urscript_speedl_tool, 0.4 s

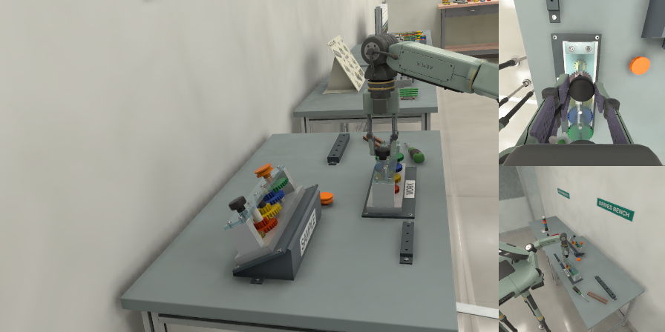R 292 410 1245, 0 100 0, -95 0 30, 36. Base. Camera 568, -4 32 95, 99 11 0

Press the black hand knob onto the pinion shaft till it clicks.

speedl(in_tool([0.012, -0.008, 0.027, 0.00, 0.00, 0.00]), a=5)
rq_move(199)
set_base([0.000, 0.000, 0.000])
